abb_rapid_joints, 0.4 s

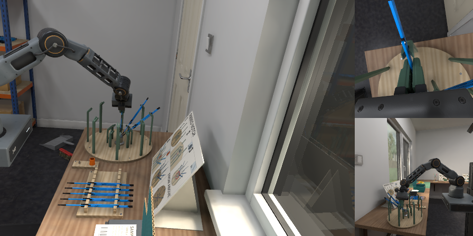R joints -21 49 80 46 45 -97, 580 297 143, 5 56 -82, 100 -9 1, 2. Torso joints 511. Base. Camera 528 -1009 664, 24 89 -38, 97 -21 13
MoveAbsJ [-20.5,48.9,80.0,46.4,44.7,-96.6], vmax, fine, tool0;
g_MoveTo 2.5;
Set_torso [510.6];
Set_base [0.0,0.0,0.0];

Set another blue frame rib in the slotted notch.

MoveAbsJ [-20.1,49.5,80.4,47.1,44.3,-98.0], vmax, fine, tool0;
g_MoveTo 0.0;
Set_base [0.1,0.0,0.0];
